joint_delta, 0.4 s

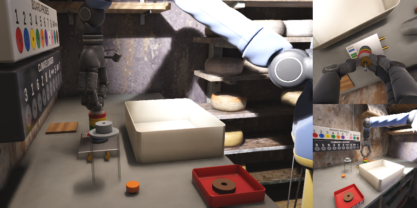R joints 3 124 -6 104 -79 32 89, 525 -731 1012, -1 0 -100, 96 27 -1, 19, tips 0 -22 177, 15 19 178, -15 19 178. Torso joints 496. Base. Camera 1162 -108 1222, -82 -52 -24, -53 85 -1

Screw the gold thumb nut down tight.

R498501501501501503931485t500512496i500493498m500492497 B500500500
